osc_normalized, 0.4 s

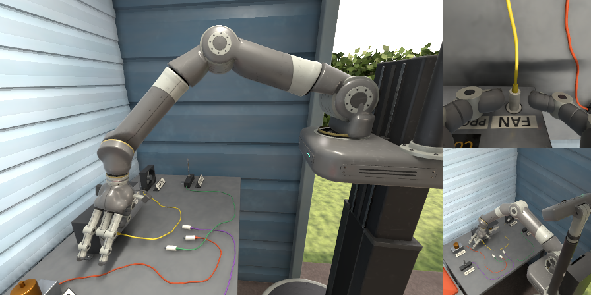R 739 196 61, 16 8 -98, -8 99 7, 26, tips 0 -27 157, 30 107 170, 0 23 160, -30 107 170. Base. Camera 310 646 509, 17 -93 -31, -98 -18 -2

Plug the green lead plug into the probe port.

[-0.413, -0.033, 0.108, -0.022, 0.003, 0.002, 0.64, 0.000, 0.007, -0.001, 0.000, 0.057, -0.046, 0.000, 0.000, 0.000, 0.000, 0.069, -0.049, 0.000, 0.000, 0.000]
